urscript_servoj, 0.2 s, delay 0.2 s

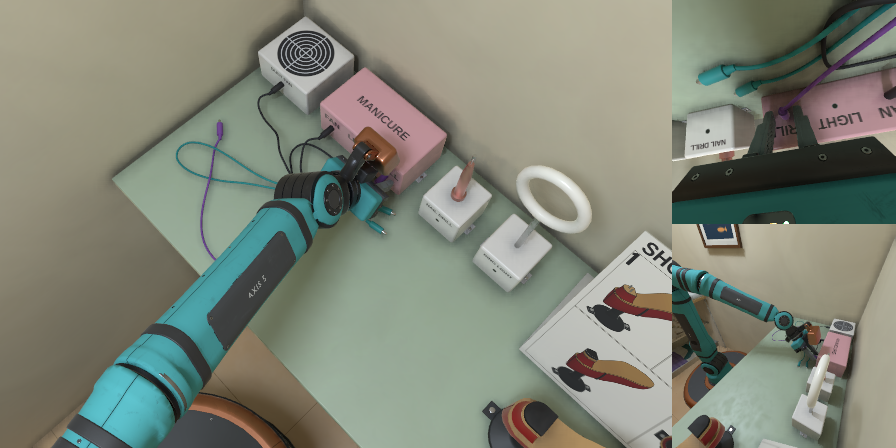R joints -41 -3 117 -34 23 44, 615 413 899, 67 29 -68, -40 92 0, 26. Camera 369 -20 1844, 14 37 -92, 93 -36 0
servoj([-0.7128, -0.0557, 2.0496, -0.5942, 0.4070, 0.7612])
rq_move(195)

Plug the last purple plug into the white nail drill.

servoj([-0.7201, -0.0694, 2.0501, -0.5881, 0.4221, 0.7576])
